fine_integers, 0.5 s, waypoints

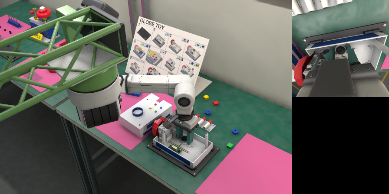R 689 35 27, -1 0 -100, 17 -99 0, 41. Base. Camera 25 -686 1068, 43 64 -64, 78 -62 -8
68857,3531,2662,-31288,-2632,86,4090,0,0,0

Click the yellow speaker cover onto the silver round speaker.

68814,3485,5888,-31279,-2628,85,4094,33,-2,1
